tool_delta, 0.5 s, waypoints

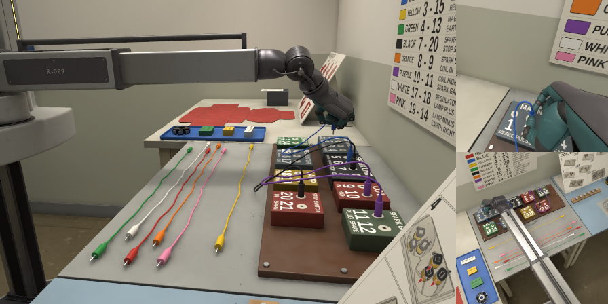R 289 226 934, 4 87 49, 97 8 -24, 0, tips 18 37 104, 19 59 104, 7 33 71, -8 29 64, -17 31 57. Base. Camera 314, -1 30 95, 100 2 0

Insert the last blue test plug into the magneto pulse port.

R501515511499506499500t500503499i500498499m500500502r499501500l501500502 B500500500
